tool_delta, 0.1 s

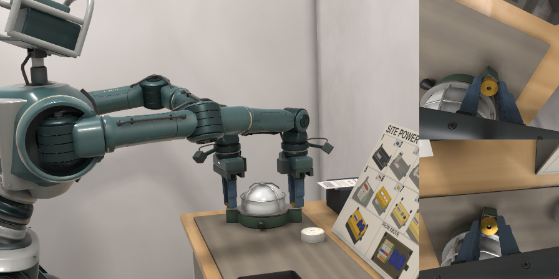R 198 481 1701, 0 100 0, 30 0 -95, 24. L 29 482 1727, 1 100 1, -31 0 95, 24. Base. Camera 545, -1 18 98, 100 5 0

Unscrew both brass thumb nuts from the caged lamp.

R500500499500500468515 L500500500500500469515 B500500500
